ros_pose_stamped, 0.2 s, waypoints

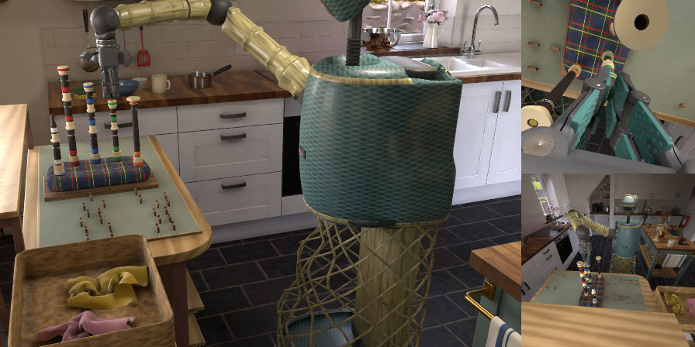R 775 -278 314, 0 0 -100, 11 -99 0, 7. Base. Camera 724 1599 741, -22 -91 -36, -97 23 1
pose: {position: {x: 0.7754, y: -0.2780, z: 0.3142}, orientation: {x: 0.999, y: 0.053, z: 0.000, w: 0.002}}
gripper: {position: 0.0074}
base: {forward: 0.0000, left: 0.0000, turn_left: 0.000}

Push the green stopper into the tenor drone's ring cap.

pose: {position: {x: 0.7746, y: -0.2782, z: 0.3097}, orientation: {x: 0.999, y: 0.052, z: 0.002, w: 0.003}}
gripper: {position: 0.0000}
base: {forward: 0.0001, left: 0.0000, turn_left: 0.000}
